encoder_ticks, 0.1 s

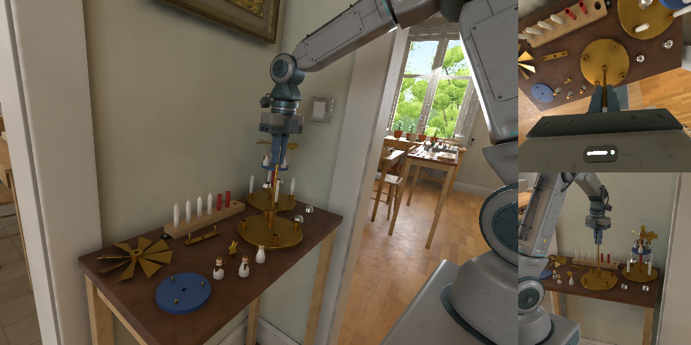R joints 24 24 30 99 -13 61 -164, 553 -2 219, 0 0 -100, -9 -100 0, 7. Torso joints 536. Base. Camera 103 500 369, 69 -67 -27, -67 -73 9
2318,2316,2392,3179,1895,2737,188,7,536,0,0,2048

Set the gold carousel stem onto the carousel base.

2317,2321,2391,3184,1893,2729,189,0,536,0,0,2048
